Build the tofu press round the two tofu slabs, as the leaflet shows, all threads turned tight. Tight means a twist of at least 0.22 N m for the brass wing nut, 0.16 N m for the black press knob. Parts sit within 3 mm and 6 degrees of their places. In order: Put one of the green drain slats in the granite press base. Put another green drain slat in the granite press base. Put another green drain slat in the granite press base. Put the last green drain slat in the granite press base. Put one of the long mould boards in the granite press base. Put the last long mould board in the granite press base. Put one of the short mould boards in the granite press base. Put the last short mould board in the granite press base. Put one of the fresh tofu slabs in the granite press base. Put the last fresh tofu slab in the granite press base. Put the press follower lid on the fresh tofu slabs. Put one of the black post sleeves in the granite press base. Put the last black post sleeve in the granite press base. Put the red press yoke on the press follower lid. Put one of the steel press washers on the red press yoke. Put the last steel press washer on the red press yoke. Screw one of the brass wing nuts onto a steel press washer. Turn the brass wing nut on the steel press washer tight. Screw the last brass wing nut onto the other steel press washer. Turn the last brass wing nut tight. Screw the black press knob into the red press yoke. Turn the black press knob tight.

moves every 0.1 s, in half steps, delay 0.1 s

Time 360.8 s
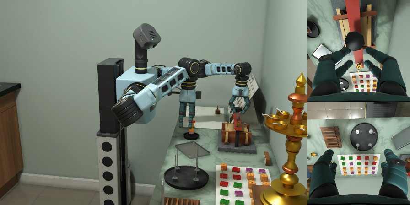C516 R536617591500600500519500598112t519434631i519566631m481566631r481434631e477596558 L615639692500600501596501471035t518524631i519472632m481477631r481523631e569597752

L523504566i500510499
L521504560i500512498
L518502558i500511498
L519504561i500503499m500509499
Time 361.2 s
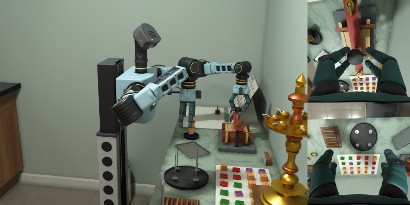C516 R536617592500600500519500598112t519434631i519566631m481566631r481434631e477596558 L618640702500600500596501471032t518524631i519475631m481469632r481523631e568598758

L514504556i500499500m500513499
L507502545m500514499
L491500529m500510499
L477498517m500501500
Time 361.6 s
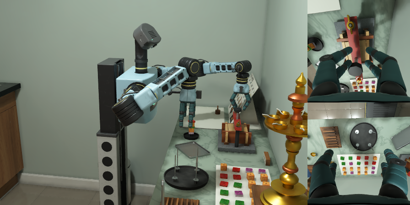C516 R536617592500600500519500598112t519434631i519566631m481566631r481434631e477596558 L621640711500600500596500471030t518524631i519478631m481477631r481524631e567599764

L469498506m500498500
L469498494m500497500
L473500478
L478502462
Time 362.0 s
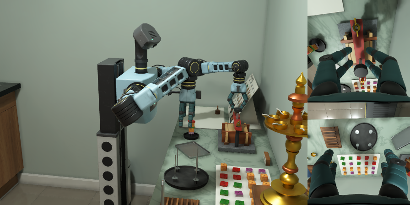C516 R536617592500600500519500598112t519434631i519566631m481566631r481434631e477597558 L617640712500600501596500471030t518524631i519477631m481478631r481524631e565599768

L477502451m500499500e507490474
L474502440r500495499e510490466
L472502436r500489499e512498463
L472502439r500484498e513504461
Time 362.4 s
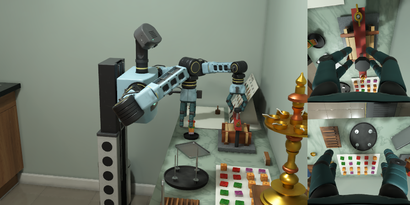C516 R537617592499600500519500598112t519434631i519566631m481566631r481434631e477597558 L614640706501600500596500472030t518524631i519477631m481477631r481536632e566598765

L476502445r500483498e511500460
L475504442t499493499r500489498
L477504446t499487498r500499500
L485502457t499484498r500504501
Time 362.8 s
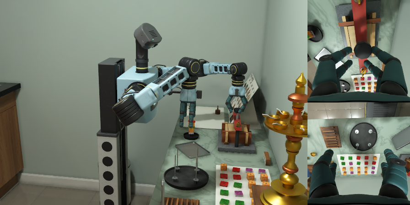C516 R536617592500600500519500598112t519434631i519566631m481566631r481434631e477597558 L611641696501600501596499472041t519535632i519477631m481477631r481519631e568597758

L493500476t499486498r500505501
L500500491t500494498
Lt500502500
Lt500505501
